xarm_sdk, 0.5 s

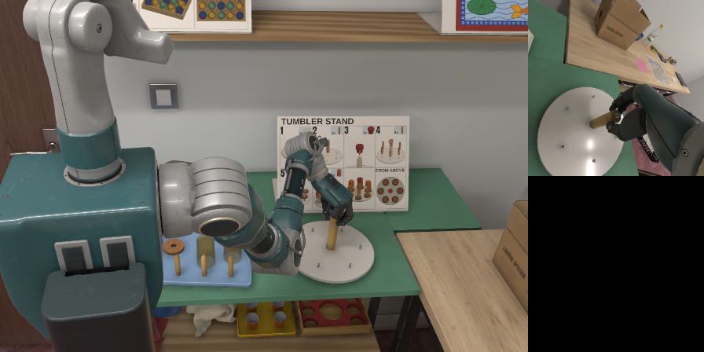R 440 -528 1028, -2 0 -100, -63 -77 1, 18, tips 16 30 124, 24 64 126, 6 63 125, -11 43 56, -22 42 50. Base. Camera -535 -111 1867, 81 -18 -56, -19 -98 4
arm.set_servo_cartesian([439.9, -527.9, 1028.0, 179.5, 1.1, -39.2])
arm.set_gripper_position(159)
arm.move_thumb(16.3, 30.0, 124.4)
arm.move_index(24.0, 63.5, 125.7)
arm.move_middle(5.7, 62.5, 124.7)
arm.move_ring(-10.5, 43.1, 55.6)
arm.move_little(-21.9, 41.8, 50.5)
base.move(0.0, 0.0, 0.0)

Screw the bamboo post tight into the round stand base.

arm.set_servo_cartesian([439.9, -527.2, 1029.8, 179.9, 1.5, -27.1])
arm.set_gripper_position(217)
arm.move_thumb(16.6, 26.3, 124.7)
arm.move_index(24.4, 67.6, 126.0)
arm.move_middle(5.7, 65.4, 125.0)
arm.move_ring(-10.7, 43.5, 55.4)
arm.move_little(-21.1, 41.0, 51.1)
